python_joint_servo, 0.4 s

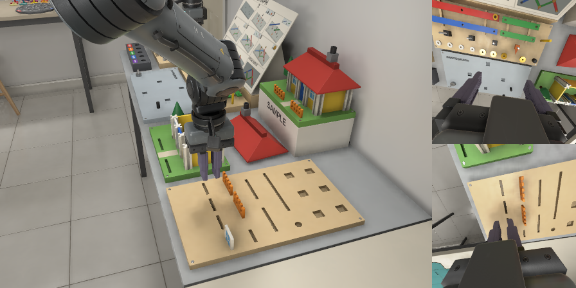R joints -14 58 -42 109 -41 -46 6, 179 -316 105, 0 0 -100, 100 0 0, 17. L joints -22 -2 5 117 6 -94 -11, 300 280 196, 0 0 -100, 0 -100 0, 94. Torso joints 686. Base. Camera 2 -941 611, 24 80 -55, 95 -30 -1
right.servo_j([-0.239, 1.019, -0.741, 1.906, -0.714, -0.808, 0.108])
right.gripper.move(0.017)
left.servo_j([-0.391, -0.027, 0.084, 2.036, 0.109, -1.645, -0.197])
left.gripper.move(0.094)
torso.move(0.686)
base.move(0.000, 0.000, 0.000)

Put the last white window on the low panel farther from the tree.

right.servo_j([-0.261, 1.105, -0.727, 1.715, -0.597, -0.572, -0.040])
left.servo_j([-0.391, -0.026, 0.084, 2.037, 0.109, -1.645, -0.196])
